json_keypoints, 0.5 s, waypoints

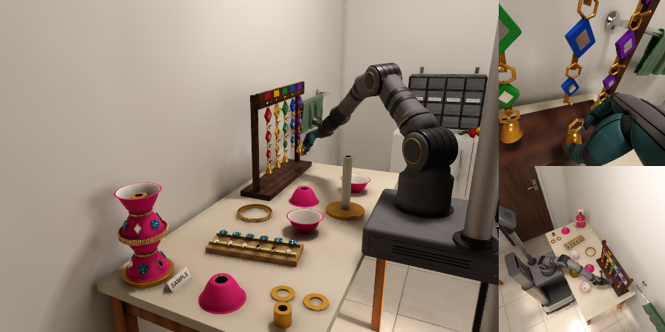R 532 -373 112, 37 32 -87, 63 -78 -2, 8, tips 13 25 104, 13 53 105, 6 38 53. Base. Camera 17 1027 537, 46 -83 -31, -88 -47 -3
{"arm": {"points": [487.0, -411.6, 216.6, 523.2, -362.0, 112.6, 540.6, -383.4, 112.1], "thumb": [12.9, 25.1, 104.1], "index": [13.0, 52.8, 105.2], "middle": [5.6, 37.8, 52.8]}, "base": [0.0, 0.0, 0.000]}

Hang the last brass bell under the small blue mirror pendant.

{"arm": {"points": [498.1, -422.1, 214.6, 550.4, -375.3, 116.8, 561.4, -392.0, 116.6], "thumb": [13.7, 36.0, 101.1], "index": [14.9, 42.5, 102.2], "middle": [5.6, 37.8, 52.7]}, "base": [0.0, -0.1, 0.000]}
